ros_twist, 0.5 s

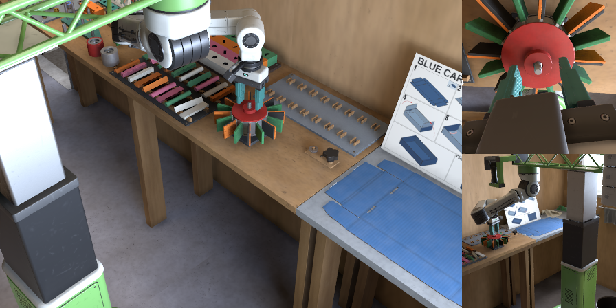R 643 78 112, 0 0 -100, 23 -97 0, 52. Base. Camera -415 -911 1161, 53 54 -65, 70 -71 -1

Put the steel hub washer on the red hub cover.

twist: {linear: {x: 0.055, y: -0.178, z: 0.015}, angular: {x: 0.00, y: 0.00, z: 0.46}}
gripper: {position: 0.040}
cmd_vel: {linear: {x: 0.000, y: 0.000}, angular: {z: 0.000}}
